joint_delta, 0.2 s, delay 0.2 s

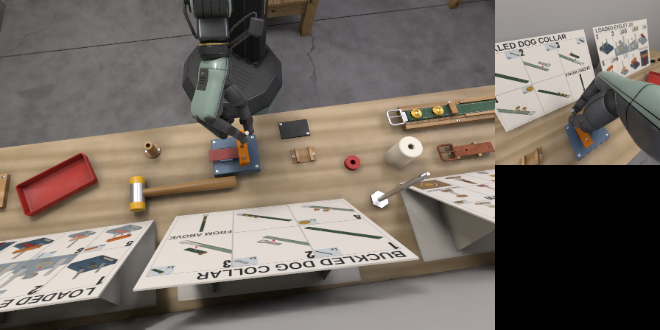R joints -38 36 98 -4 -86 58, 643 472 153, 4 60 -80, 99 -13 -5, 0, tips 20 39 149, 22 61 150, 8 54 76, -14 51 67. Torso joints 561. Base. Camera 866 622 708, -29 -18 -94, -50 87 -1

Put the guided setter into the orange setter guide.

R520467527542539516501t503516495i501494497m500499501r500500500 B500500500
